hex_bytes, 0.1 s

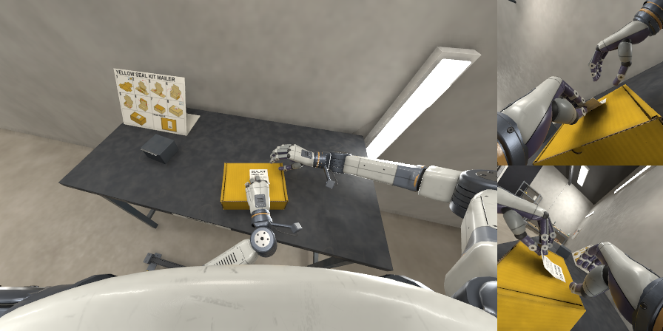R 116 537 399, -69 71 17, -69 -71 17, 41, tips 15 19 125, 21 75 126, 4 75 125, -12 76 122, -27 78 109. L 43 552 319, -5 65 76, 6 76 -64, 0, tips 16 -41 124, 21 -51 126, 4 -53 125, -12 -47 121, -27 -49 109. Base. Head 0 54. Camera 677, 0 81 59, 100 0 0

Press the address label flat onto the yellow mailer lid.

83B8A18B37FC8137F291C8008008008008008008008008008008008008008008007FF80E808800800800FFF800800800800800800800800800800800800800800800800800800800800
